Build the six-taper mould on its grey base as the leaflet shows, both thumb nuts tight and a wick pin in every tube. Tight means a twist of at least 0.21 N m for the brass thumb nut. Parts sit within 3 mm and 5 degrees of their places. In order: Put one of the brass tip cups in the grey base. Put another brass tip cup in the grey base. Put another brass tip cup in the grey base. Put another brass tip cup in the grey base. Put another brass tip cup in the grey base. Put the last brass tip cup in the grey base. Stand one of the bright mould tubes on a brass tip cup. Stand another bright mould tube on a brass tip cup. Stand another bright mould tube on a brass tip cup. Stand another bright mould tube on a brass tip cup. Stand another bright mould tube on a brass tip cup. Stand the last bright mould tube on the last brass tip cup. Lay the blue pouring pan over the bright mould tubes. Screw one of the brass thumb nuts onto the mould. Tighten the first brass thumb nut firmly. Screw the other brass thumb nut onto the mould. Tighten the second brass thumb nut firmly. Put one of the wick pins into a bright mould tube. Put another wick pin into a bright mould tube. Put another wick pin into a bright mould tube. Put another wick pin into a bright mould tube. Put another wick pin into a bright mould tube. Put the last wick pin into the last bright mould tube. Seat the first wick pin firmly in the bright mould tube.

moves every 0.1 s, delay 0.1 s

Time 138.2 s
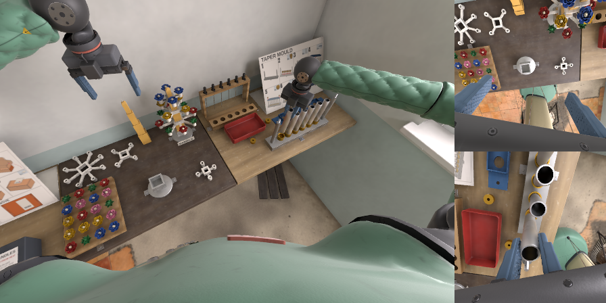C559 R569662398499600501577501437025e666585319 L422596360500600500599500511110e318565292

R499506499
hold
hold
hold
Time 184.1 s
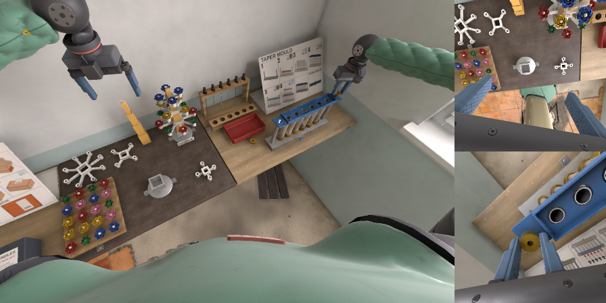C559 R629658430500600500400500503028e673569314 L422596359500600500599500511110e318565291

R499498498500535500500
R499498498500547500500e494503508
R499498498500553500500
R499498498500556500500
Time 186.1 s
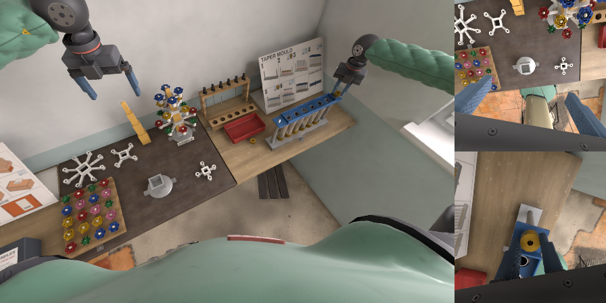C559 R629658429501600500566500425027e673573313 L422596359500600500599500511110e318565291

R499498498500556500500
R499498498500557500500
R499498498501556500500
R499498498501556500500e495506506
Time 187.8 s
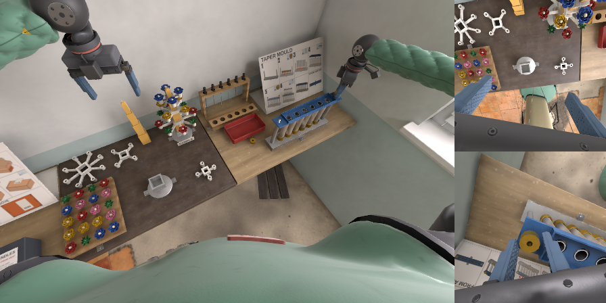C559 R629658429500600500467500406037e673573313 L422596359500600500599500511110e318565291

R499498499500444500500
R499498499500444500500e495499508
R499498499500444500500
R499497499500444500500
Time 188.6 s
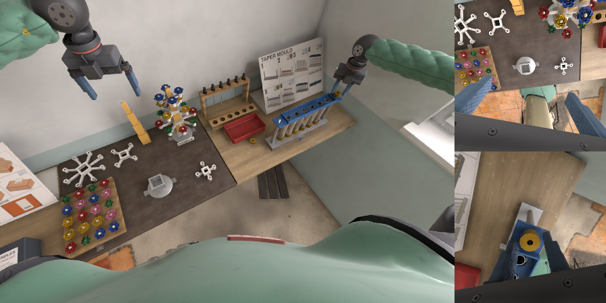C559 R629658430500600500596500473037e673572313 L422596359500600500599500511110e318565291

R499499498500443500500e495501507
R500498498500444500500
R500498499500444500500
R499498499501444500500
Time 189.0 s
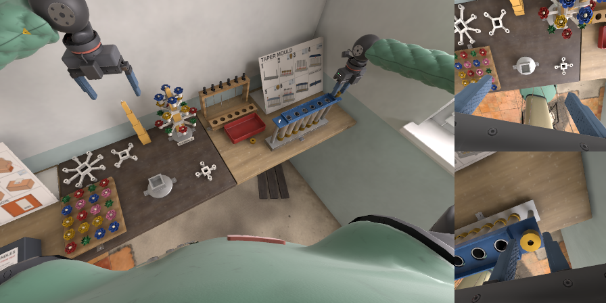C559 R629658430499600500579501561037e673571314 L422596359500600500599500511110e318565291

R499498499501445500500e495500508
R499498498500444499500
R499497499500443499500
R499498499500443500500
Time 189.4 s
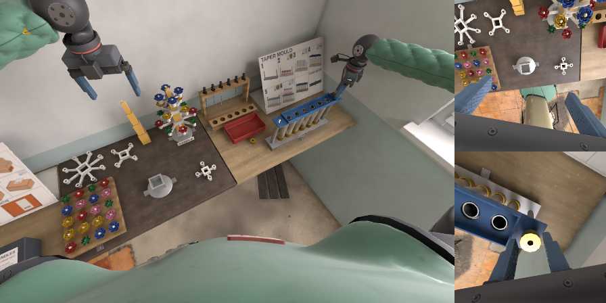C559 R629658430500600500521500598037e673570314 L422596359500600500599500511110e318565291

R499498499500443500500e495501507
R499498498501444500500
R499498498501444500500
R499498499500444500500e494500509
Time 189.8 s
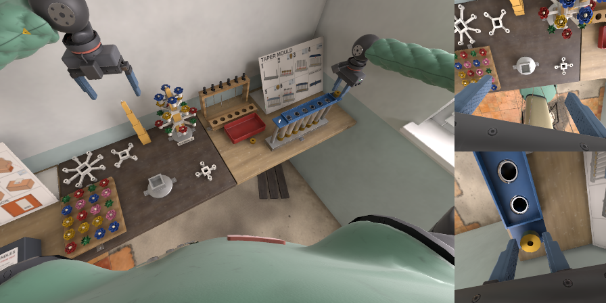C559 R629658429500600500443500582037e673570313 L422596359500600500599500511110e318565291

R499498499500443500500
R499497499500445500500
R499498498500454500500
R499498499500468500500
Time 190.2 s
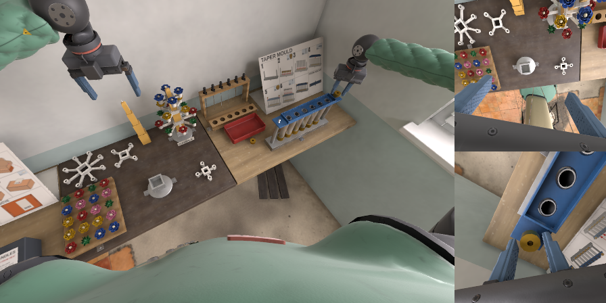C559 R629658430500600500400500509037e673569314 L422596359500600500599500511110e318565291

R500498499501483500500
R499498499501493500500
R499498498500499500500
hold
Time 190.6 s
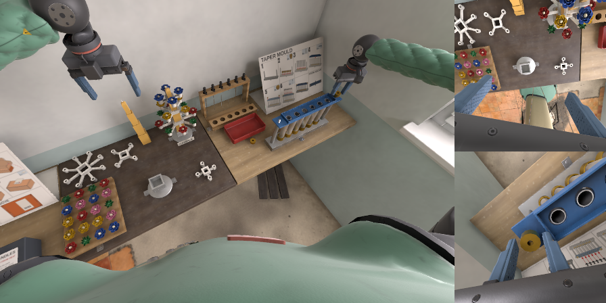C559 R629658430499600500400499494037e673569314 L422596359500600500599500511110e318565291

hold
R499498499500500499463
hold
hold
hold
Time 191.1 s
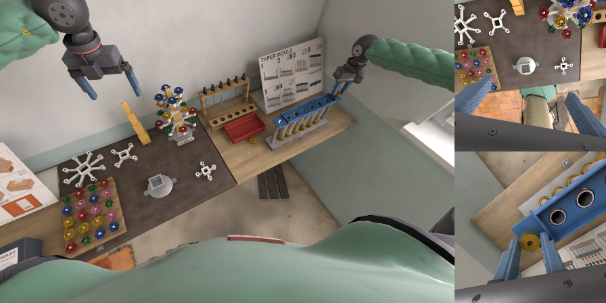C559 R629658430500600500400500494028e673569314 L422596359500600500599500511110e318565291

R499497498500503500500
R499497499500514500500e495502507
R499497499501528500500
R499497499501542500500
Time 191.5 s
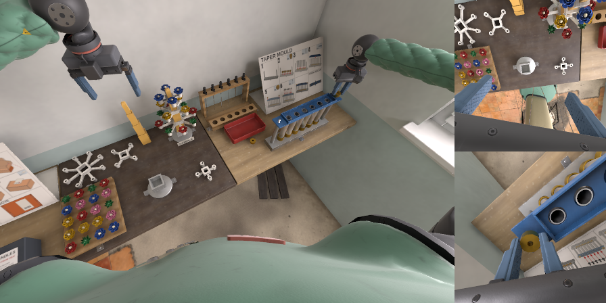C559 R629658429500600500400500507027e673569314 L422596359500600500599500511110e318565291

R499497499500551500500e494503508
R499497499500555500500
R499497499500557500500
R499497499500556500500
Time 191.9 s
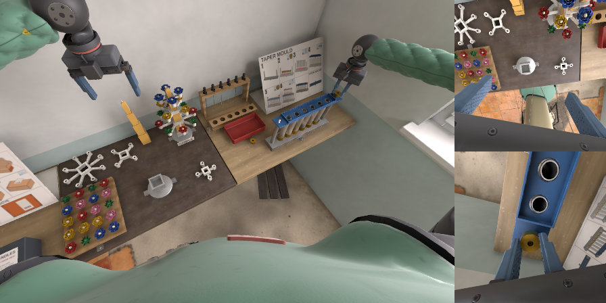C559 R629658429500600500439500579027e673570314 L422596359500600500599500511110e318565291

R499497499500557500500e495503507
R499497499500557500500
R500497498500557500500
R500497498500557500500
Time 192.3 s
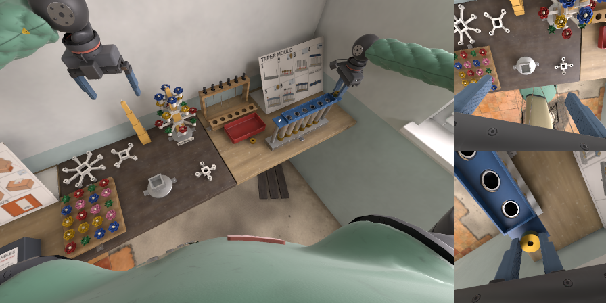C559 R629658430500600500506500600027e673570314 L422596359500600500599500511110e318564291

R500497498500557500500e494504507
R499498498500557500500
R499498498500557500500
R499498498500557500500e494505508
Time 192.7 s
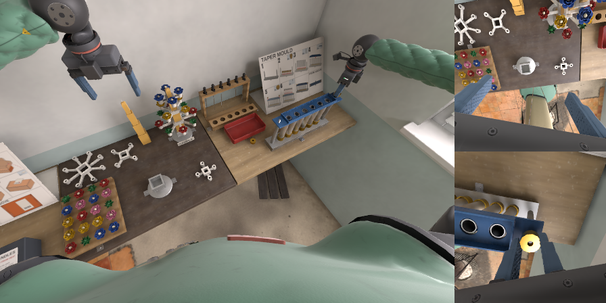C559 R629659429500600500578500563027e673572313 L422596359500600500599500511110e318565291

R499498498500556500500
R499498498500558500500
R499498498500557500500
R499498498500556500500e494504509
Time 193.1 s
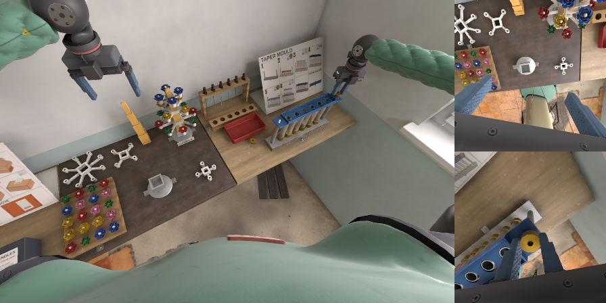C559 R629659430500600500599500485027e673572313 L422596359500600500599500511110e318565291

R499498498500554500500
R499498498500546500500
R499497498500535500500
R499497498500524500500
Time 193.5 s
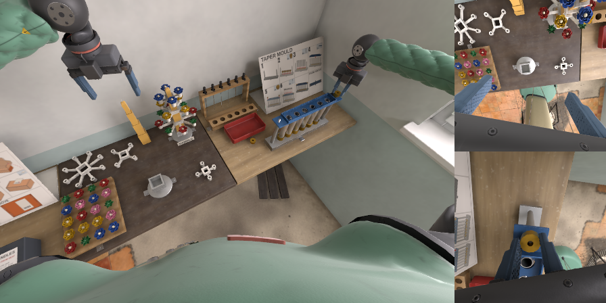C559 R629658430500600500565500424027e673573313 L422596359500600500599500511110e318564291

R498497498500516500500
R498497498500514500500
R498497498500513500500
R498497498500513500500
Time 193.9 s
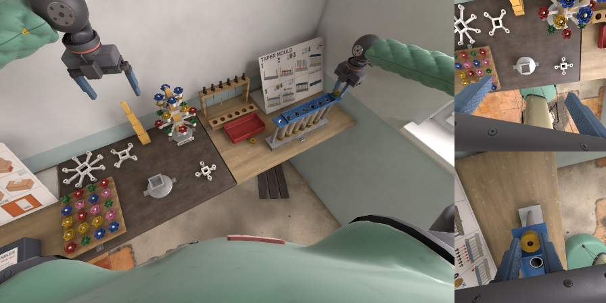C559 R629658429500600500544500410027e673573313 L422596359500600500599500511110e318564291

R498497498500513500500e494502508
R498497498500513500500
R498497498500513500500
R498497498500513500500
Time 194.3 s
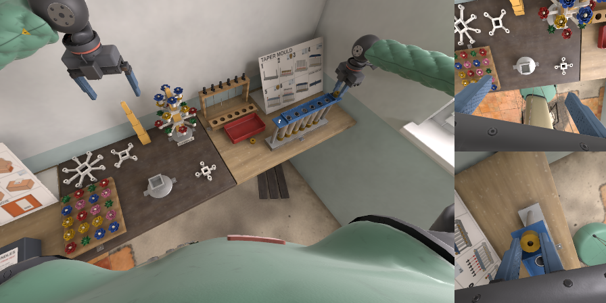C559 R629659429500600500526500403027e673573313 L422596359500600500599500511110e318565290

R498497498500513500500
R498497498500513500500
R498497498500513500500
R498497498500513500500
